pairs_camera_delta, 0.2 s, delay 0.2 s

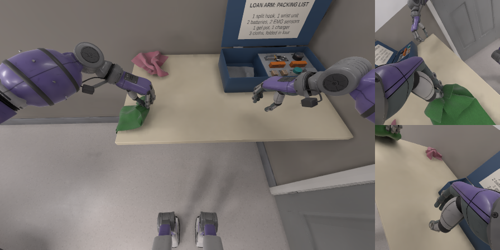R 277 -79 524, 0 50 87, -57 -71 41, 36, tips 15 22 124, 21 72 125, 4 72 125, -12 73 121. L -154 -79 545, 10 50 86, -99 5 9, 0, tips 14 -35 125, 23 -46 124, 4 -47 126, -12 -48 122. Base. Head 0 60. Camera 1288, 0 -50 -87

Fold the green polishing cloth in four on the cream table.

R: position x=+0 y=+0 z=+0 grip=+1 thumb thumb_x=+0 thumb_y=+0 thumb_z=+0 index index_x=+0 index_y=+0 index_z=+0 middle middle_x=+0 middle_y=+0 middle_z=+0 ring ring_x=+0 ring_y=+0 ring_z=+0 | L: position x=+63 y=-1 z=+0 rotation rx=+0.2 ry=+0.1 rz=-0.1 grip=+1 thumb thumb_x=+3 thumb_y=-20 thumb_z=-7 index index_x=-3 index_y=+9 index_z=-3 middle middle_x=+0 middle_y=+5 middle_z=-3 ring ring_x=+0 ring_y=-1 ring_z=+0
